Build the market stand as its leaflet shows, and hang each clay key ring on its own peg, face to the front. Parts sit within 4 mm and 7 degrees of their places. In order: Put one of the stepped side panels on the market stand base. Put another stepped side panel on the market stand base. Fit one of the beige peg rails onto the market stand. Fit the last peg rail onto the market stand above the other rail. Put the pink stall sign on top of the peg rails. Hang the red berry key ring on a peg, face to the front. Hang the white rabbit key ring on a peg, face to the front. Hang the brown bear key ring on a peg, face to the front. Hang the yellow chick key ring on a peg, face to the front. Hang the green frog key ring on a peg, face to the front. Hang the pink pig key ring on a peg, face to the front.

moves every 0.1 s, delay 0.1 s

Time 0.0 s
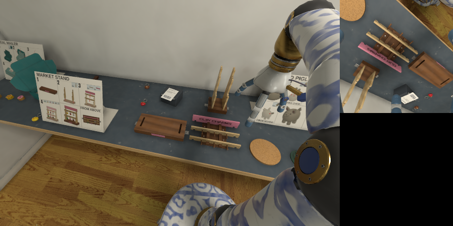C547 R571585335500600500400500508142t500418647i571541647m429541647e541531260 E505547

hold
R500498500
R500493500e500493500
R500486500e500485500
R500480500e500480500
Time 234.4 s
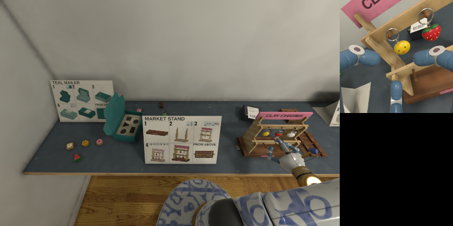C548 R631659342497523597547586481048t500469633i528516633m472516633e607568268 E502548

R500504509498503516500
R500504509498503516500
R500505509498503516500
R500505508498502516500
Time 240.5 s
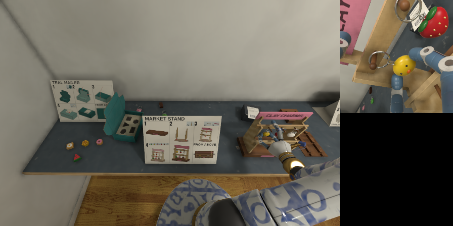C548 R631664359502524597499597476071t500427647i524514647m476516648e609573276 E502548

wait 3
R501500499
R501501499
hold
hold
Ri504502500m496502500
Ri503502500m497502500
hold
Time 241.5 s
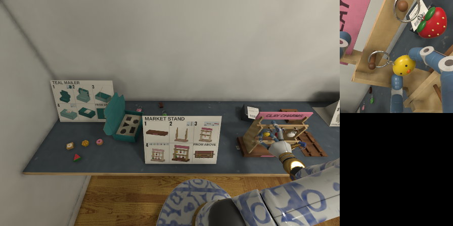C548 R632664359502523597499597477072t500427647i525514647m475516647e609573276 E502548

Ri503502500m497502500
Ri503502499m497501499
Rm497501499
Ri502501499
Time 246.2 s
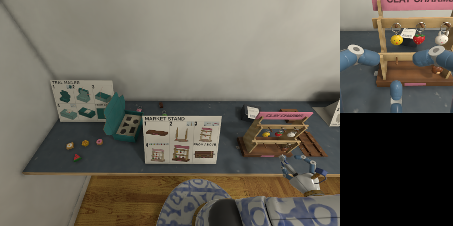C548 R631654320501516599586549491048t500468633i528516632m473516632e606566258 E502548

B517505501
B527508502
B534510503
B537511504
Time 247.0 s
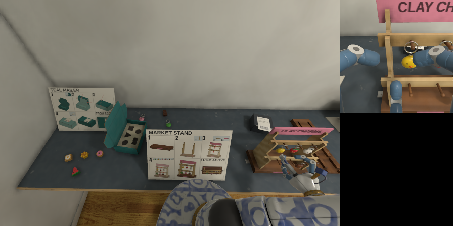C548 R631654320502516599586549490048t500468633i528516632m473516632e607566257 E502548

hold
hold
hold
hold
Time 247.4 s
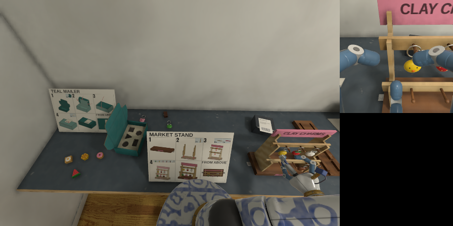C548 R631654320502516599586549491048t500468633i528516632m473516632e606566258 E502548

hold
R499497500499500500500
R491485503495500500500
R482471506491499500500
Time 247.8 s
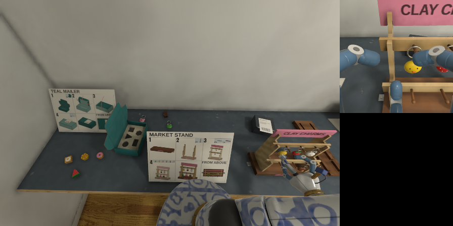C548 R630653320502518598586549490048t500468633i528516632m473516632e606565258 E502548

R475463512488498499500
R473463518486498499500
R473469528485499500500
R473478536485499500500
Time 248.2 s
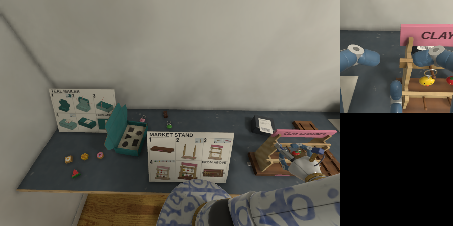C548 R620638327500536593587546482048t500468633i528515632m473516632e585545263 E502548

R475488541487498499500
R476495543488499499500
R477500544488499500500
R476505544489499500500
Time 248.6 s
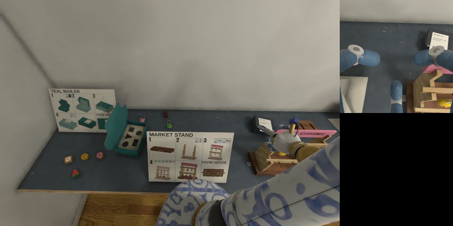C548 R608634345499554584587541474048t500468633i528515632m473516632e565536269 E502548

R476509544490499499500
R475511543490499499500
R474513542490500499500
R474515541491500499500
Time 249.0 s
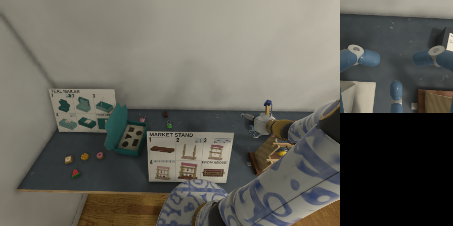C548 R598638364498567574588536470048t500468633i528515632m473516632e562536276 E502548

R473517539491499500500
R472519538491499500500
R470520536492500499500
R468521534492500499500
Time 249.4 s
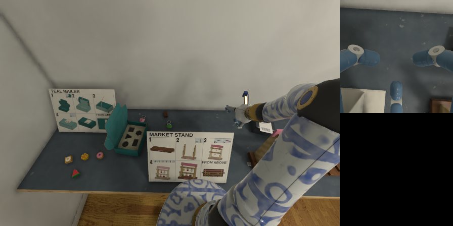C548 R585647382498577564589531466048t500468633i528515632m473516632e563540287 E502548

R466521532492499500500
R465522530492499500500
R464524527493500499500
R463524525493500499500
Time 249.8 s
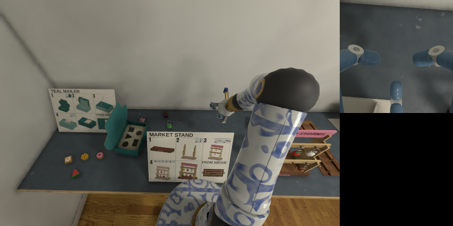C548 R570657395497584554589527463048t500468633i528515632m473516632e555546304 E502548

R462524522492500500500
R460524519492500499500
R459524516493500499500
R458523514494500500500
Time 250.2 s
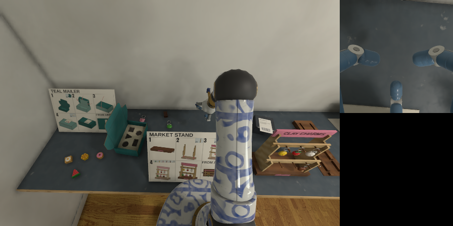C548 R552667405498590544590521461048t500468633i528515632m473516632e537555318 E502548

R457523511494500500500
R455523507494500499500
R454522505494500499500
R455521503494499500500
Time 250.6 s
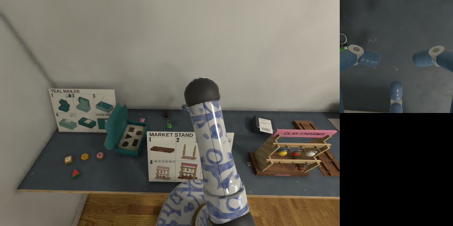C548 R533678409498594535590517459048t500468633i528515632m473516632e521566325 E502548

R455521502494499500500
R456521501495500500500
R457519500495500500500
R461517499496499500500
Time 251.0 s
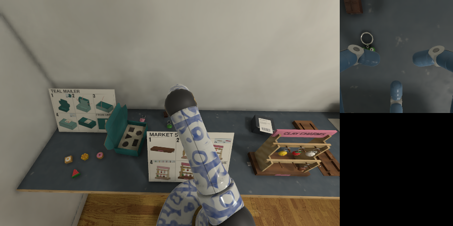C548 R513687409498597526590513458048t500468633i528515632m473516632e507577328 E502548

R468514499497499500500
R474511499497500500500
R485506499
hold
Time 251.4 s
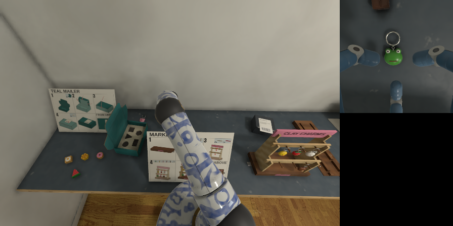C548 R500693409499598521590510458048t500468633i528515632m473516632e499586328 E502548

hold
hold
R500509498492500500500
R500519495484500499500
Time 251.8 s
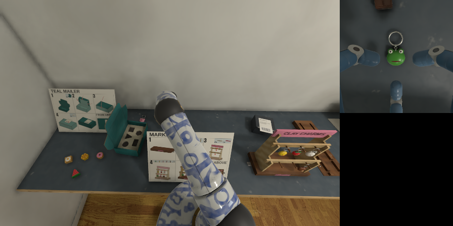C548 R499694409498598519590510458048t500468633i528515632m473516632e499587328 E502548

R501525495482500499500
R501526495484500499500
R501524496490500500500
R500521498495500501500
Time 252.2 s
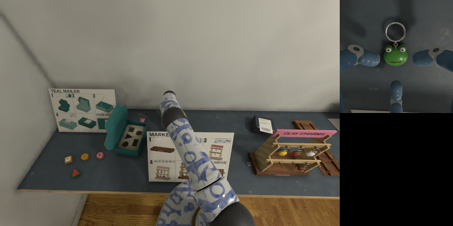C548 R499704406501600496590498457048t500468633i528515632m473516632e503605335 E502548

R500512499
hold
hold
hold
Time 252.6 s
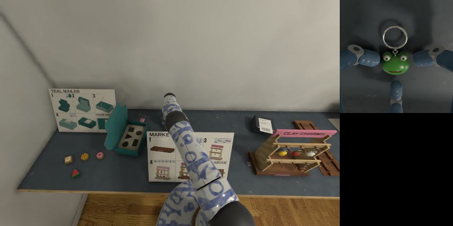C548 R499709405500600492590496457048t500468633i528515632m473516632e506612337 E502548

hold
R500504499501500499500
R499507499
hold
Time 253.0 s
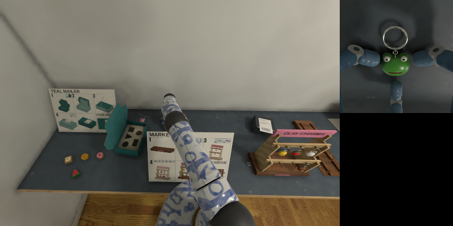C548 R499711405501600492590496457048t500468633i528515632m473516632e505612337 E502548

hold
Rt500502500i498499501m502499500
R500501499t500504500i496498501m504498500
hold
Ri496498500m504498500
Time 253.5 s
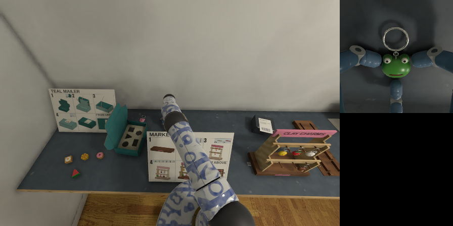C548 R499711405501600493590496457042t500471632i525514632m475514632e505612337 E502548

R500501500t500505500i496498500m504498500
Ri496498501
Rt500499501i501500501m504498501
Rm504498500
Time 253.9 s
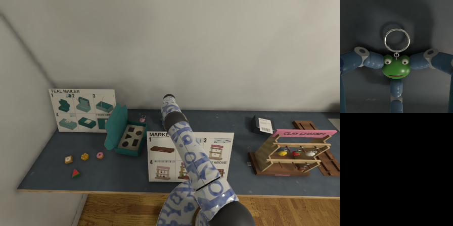C548 R499711405501600493590496457034t500474632i522513632m479512632e505612337 E502548

Rt500498500m504497500
Rm505497499
Rm502499500
Rt500503499i498498499m502499498
Ri497498499m502499498
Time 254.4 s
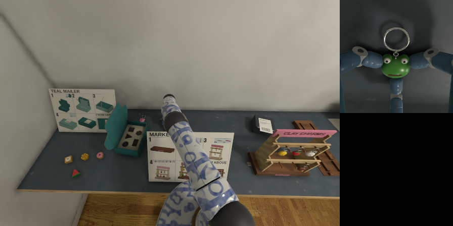C548 R499711405501600493590496457033t500473632i522513632m483510633e505612337 E502548

Rt500504499
hold
hold
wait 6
R505490498
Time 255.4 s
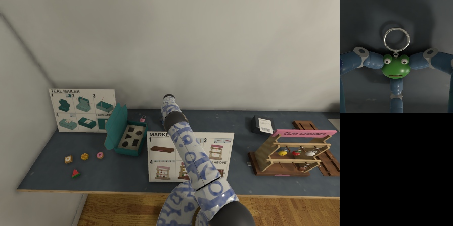C548 R499711405501600493590496457032t500474632i522513632m483510632e505612337 E502548

R511478496501499500500
R519469493503499500500
R527464491503500499500
R533463489503500499500
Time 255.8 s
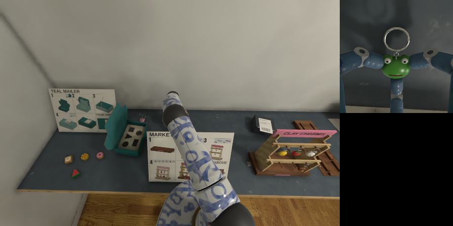C548 R505701403501600496591498458032t500474632i522513632m483511632e504601335 E502548

R537464488504500500500
R538464488504500500500
R538464488504499499500
R539466488504499499500e511466485
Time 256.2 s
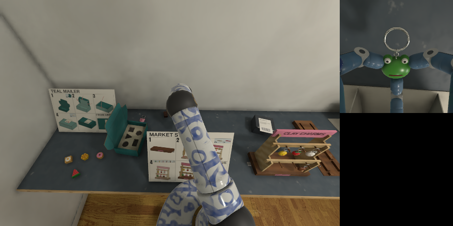C548 R521685398500600503591501458032t500474632i522513632m483511632e508580330 E502548

R539466487505500499500
R539466486505500499500
R539467486505500500500
R539467485505500500500
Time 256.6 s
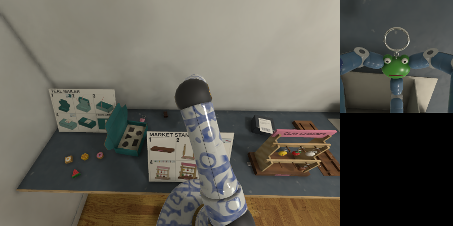C548 R538670392501599511591504459032t500474632i522513632m483511632e515564322 E502548

R539468483505500499500
R539469482505500499500
R539469482506500500500
R539470480506500500500
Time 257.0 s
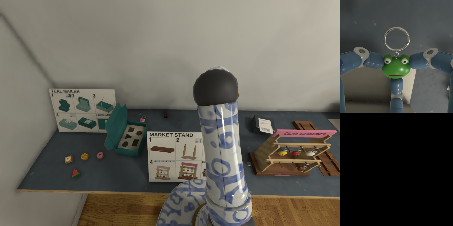C548 R556656385501598520591507459032t500474632i522513632m483511632e524551312 E502548

R538472478507500500500
R537473476507499500500
R538474475508500499500i496498499
R538476473508500500500
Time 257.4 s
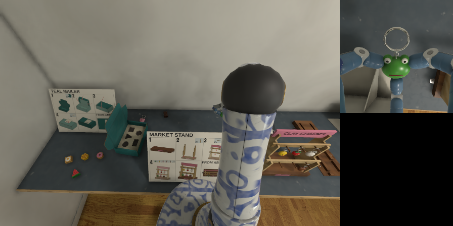C548 R571645376501595530591512461032t500474632i522513632m483511632e534541299 E502548

R538479470509500500500
R537482468510500500500
R536485466510499500500
R536489463511499500500
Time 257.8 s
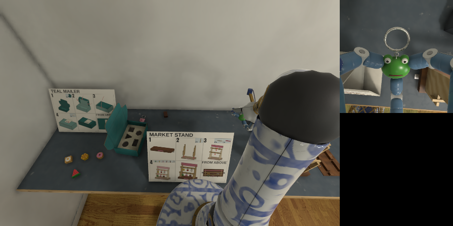C548 R590634361501589546591518463031t500474632i521513632m482511632e543534283 E502548

R535495461512500499500
R532501459513500500500
R530508458513499500500
R528515459514499500500
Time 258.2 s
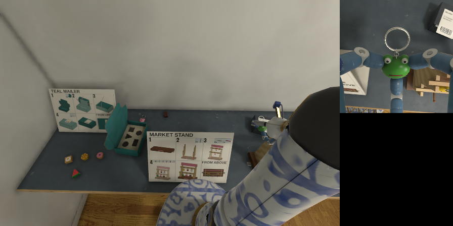C548 R605633344501579562592525468031t500474632i521513632m482510632e548533274 E502548

R526521460515499500500
R525527462515499499500
R524532464515500499500
R523536468515500499500
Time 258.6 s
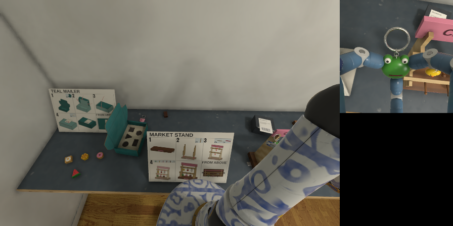C548 R616642326500563578592530475031t500474632i521513632m482510632e562538282 E502548

R522539472514499500500
R521542476514499500500
R521544479514500500500
R523546483513500500500
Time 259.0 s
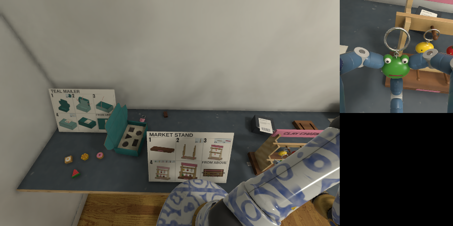C548 R626660314499544590592535483031t500474632i521513632m482510632e593559289 E502548

R524545488513500499500
R522542492511500499500
R521538494510500500500e526550474
R518531496508501500500e518540475
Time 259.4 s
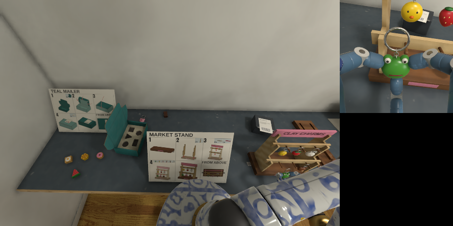C548 R635677310499528596593536490031t500474632i521513632m482510632e614587281 E502548

R514524497506501500500
R507513500
R502504501
hold
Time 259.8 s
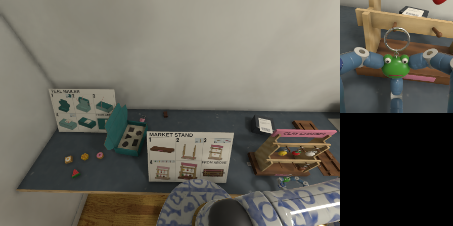C548 R641688308499519598592538494031t500474632i521513632m482510632e620601273 E502548

Ri497497498m503499500
hold
hold
hold
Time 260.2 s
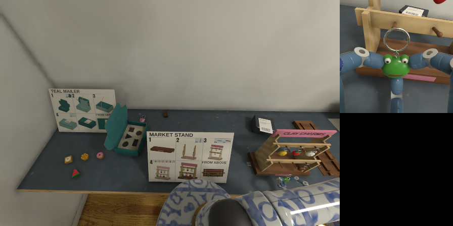C548 R641688308499519598592537493031t500474632i521513632m482511633e620601273 E502548

R501500501
hold
hold
hold
R497502509498501500500
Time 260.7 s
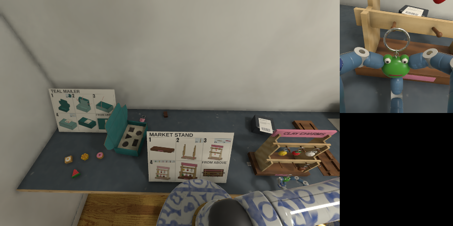C548 R641688309499519598592537493031t500474632i521513632m482511633e620601273 E502548

R495503517496503501500
R496503519496503502500
R498503517
R499503515
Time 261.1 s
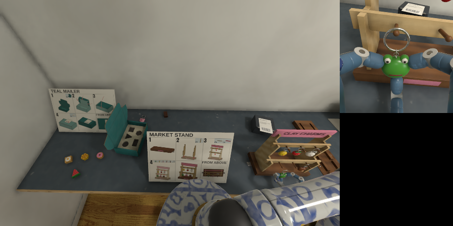C548 R640689313502523597592538490031t500474632i521513632m482511633e619599277 E502548

R499502513
R499502511
R500502509
R501504506
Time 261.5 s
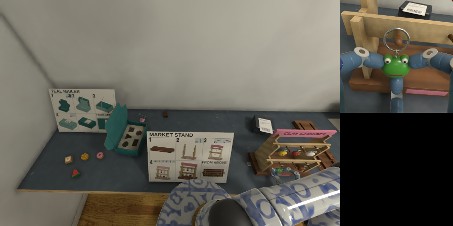C548 R639690320502524597592539489031t500474632i521513632m482511633e618599280 E502548

R500505502t500502500m503498498
hold
R500500500
hold
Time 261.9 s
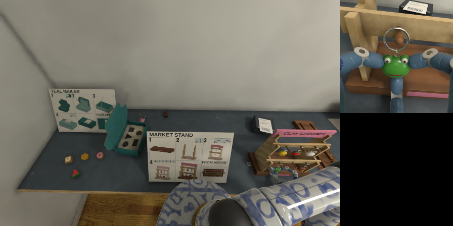C548 R639692322502524597592539489031t500474633i521512632m483510633e618600281 E502548

hold
R501499499t500502499i498499498m502499499
R502499498t500501499i498499499m501499499
R501501499i499499499
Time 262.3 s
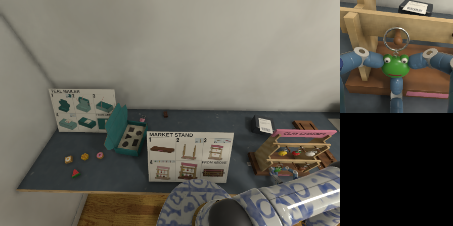C548 R640692322502524597592539489032t500474633i521513632m483510633e618600280 E502548

R500503500
hold
hold
Rt500501500i499500500m500500499
Rm501500500
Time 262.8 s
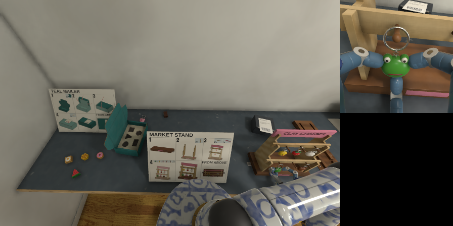C548 R640692322502524597592539489032t500473633i522512632m482510633e618601280 E502548

Rt500499500i501500500m499500500
Rt500499500i501501500m498501501
Rt500498500i502501500
Rt500497500i502502500m497502500
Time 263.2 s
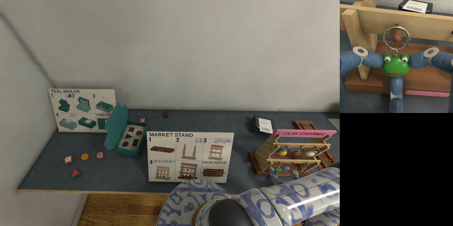C548 R640692322502524597592539489034t500472633i523513632m482510633e618601280 E502548

Rt500496500i503502500m497502500
Rt500499500i501501500m494503500
Rm495503500
hold
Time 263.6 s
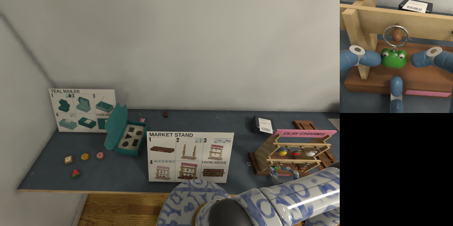C548 R640692322502524597592539489041t500469633i525515633m478513633e618601280 E502548

Rt500501500
hold
hold
hold
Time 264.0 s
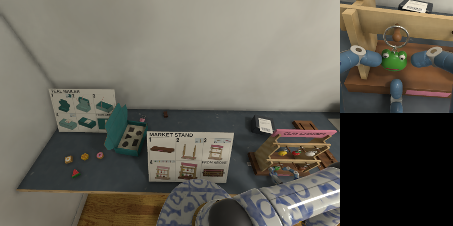C548 R640692322502524597592539489043t500470633i525515633m475515633e618601280 E502548

R500498491t500498500i502501500m498501500
R500496481
R499489471501501502500i502501500
R498483466502501504500
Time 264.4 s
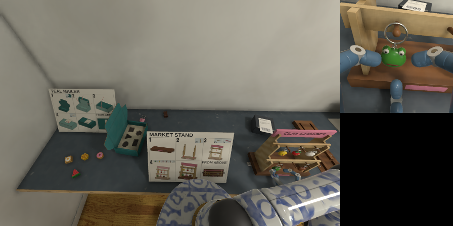C548 R640692319502524597592539489044t500470633i526515633m474515633e619600278 E502548

R497479464503501505500
R497477465504500505500e501486469
R498479470504500505500e500486467
R499483475503500504500e498487470
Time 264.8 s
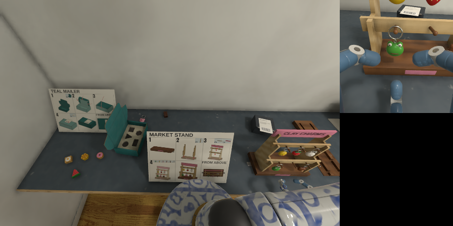C548 R639684304503521598589544488047t500469633i527516633m473516633e619595267 E502548

R499490486e499494481
Re500499493
hold
hold
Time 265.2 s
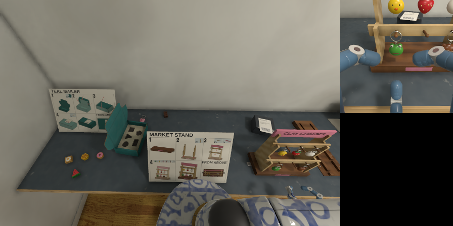C548 R638678295502518598587549489047t500469633i527516633m473516633e619591259 E502548

B501501500
B506508500
B515519500
B523530500
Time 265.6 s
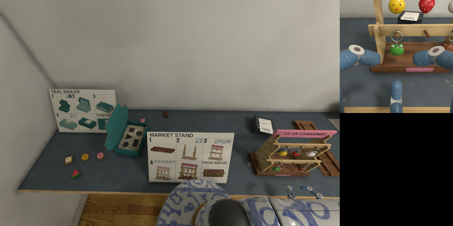C548 R638678295502518598587549490047t500469633i527516633m473516633e618591260 E502548

B526536501
B526535501
B521528500
B512516500
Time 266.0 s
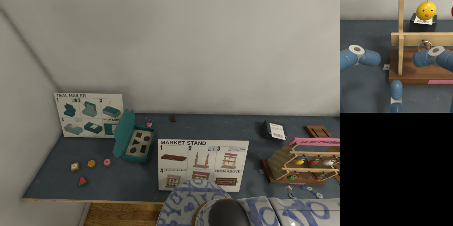C548 R639678295502518598587549490047t500469633i527516633m473516633e619591259 E502548

hold
hold
hold
hold
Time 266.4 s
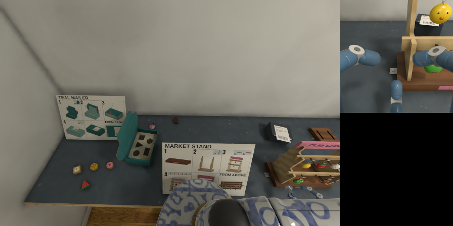C548 R638678295502518598587549489047t500469633i527516633m473516633e619591259 E502548

hold
hold
R490485507497498499500
R480470514494496498500
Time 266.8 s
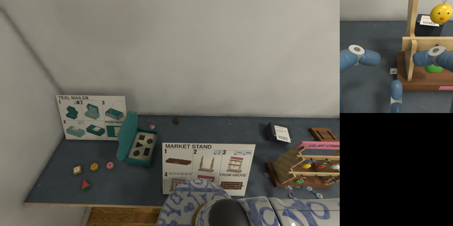C548 R638678295502518598587549489047t500469633i527516633m473516633e619591259 E502548

R474462519493495497500
R473460520493494496500
R473459522492493496500
R473459523492493497500
